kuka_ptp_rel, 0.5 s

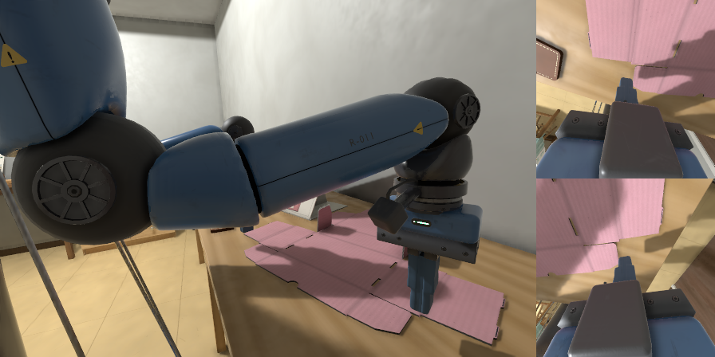R joints 9 4 99 0 -103 -30, 454 -274 51, 0 0 -100, 36 -93 0, 0. L joints -25 -9 112 0 -103 36, 350 86 51, 0 -1 -100, 19 -98 1, 0. Torso joints 736. Base. Camera 178 -442 264, 41 90 -18, 90 -42 -7

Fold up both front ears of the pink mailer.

R: PTP_REL {A1 -0.15, A2 -0.33, A3 -5.71, A4 -0.02, A5 6.02, A6 -0.39}
L: PTP_REL {A1 -0.88, A2 -0.42, A3 -5.75, A4 -0.51, A5 6.09, A6 1.28}
L: GRIP(0.2)
